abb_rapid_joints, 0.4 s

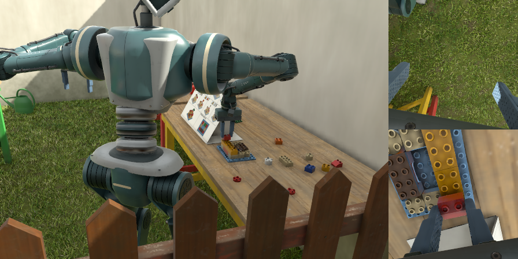R joints 83 35 -114 95 -98 62 -152, 446 -162 76, 0 1 -100, -58 82 1, 31. L joints 108 120 -95 139 92 -104 19, 199 432 283, 0 0 -100, -1 100 0, 110. Torso joints 408. Base. Camera -900 -515 653, 87 33 -37, 36 -93 2
T_ROB_R: MoveAbsJ [83.3,35.2,-114.3,95.5,-98.5,62.1,-152.0], vmax, fine, tool0;
T_ROB_R: g_MoveTo 30.6;
T_ROB_L: MoveAbsJ [108.1,120.4,-95.1,138.7,91.9,-104.0,19.3], vmax, fine, tool0;
T_ROB_L: g_MoveTo 110.0;
Set_torso [408.3];
Set_base [0.0,0.0,0.0];

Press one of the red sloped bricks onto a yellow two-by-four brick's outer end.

T_ROB_R: MoveAbsJ [82.8,34.9,-114.4,95.0,-98.8,61.7,-152.0], vmax, fine, tool0;
T_ROB_R: g_MoveTo 0.0;
